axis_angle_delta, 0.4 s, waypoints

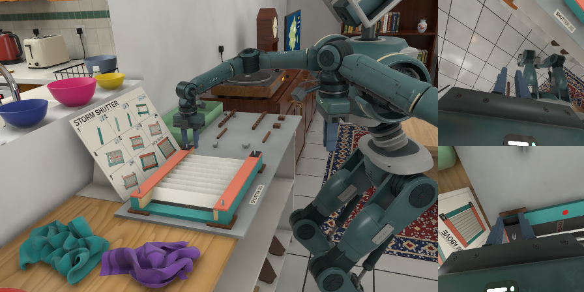R 593 -184 69, 1 0 -100, -90 43 -1, 32. L 255 330 253, 0 0 -100, -8 -100 0, 18. Base. Camera 570 1146 616, -6 -92 -39, -100 8 -5

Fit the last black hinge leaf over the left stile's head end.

right position: 0.0 0.0 -0.1; gripper: 4.5
left position: 0.0 0.0 0.0
base: 0.0 0.0 0.0
